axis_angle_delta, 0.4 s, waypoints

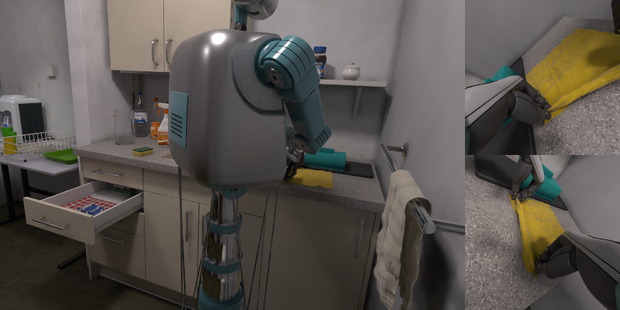R 359 140 314, -6 1 -100, 98 -19 -6, 0, tips 13 42 124, 21 47 125, 4 49 125. L 512 276 315, -4 4 -100, -76 65 6, 0, tips 14 -40 125, 22 -52 126, 3 -51 125. Base. Camera -396 -807 706, 44 86 -25, 89 -45 5

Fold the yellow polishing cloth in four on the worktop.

right position: 0.0 0.0 0.0; rotation: -0.26 0.20 0.94 0.1; gripper: 2.8; thumb: 0.2 -2.1 0.1; index: 0.1 2.2 0.2; middle: 0.0 2.1 0.1
left position: 0.0 0.0 0.0; gripper: 3.1; thumb: 0.2 1.8 -0.1; index: 0.0 -2.0 0.0; middle: 0.1 -2.0 0.1
base: 0.0 0.0 0.0
